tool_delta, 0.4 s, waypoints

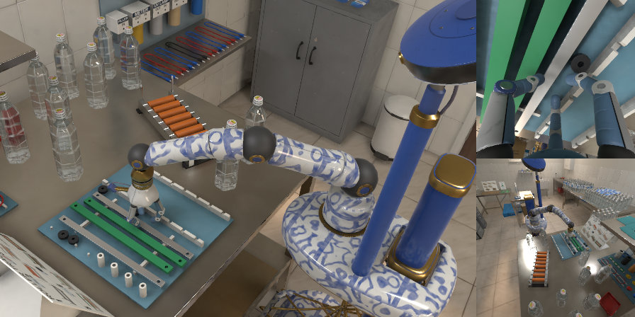R -184 1161 1017, 0 100 0, 57 0 82, 39, tips 0 -29 146, 24 14 146, -24 14 147. Base. Camera 1200, 6 66 75, 100 -9 0

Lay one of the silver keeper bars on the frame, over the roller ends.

R500504501500500500499t500500500i500500500m500500500 B500500500
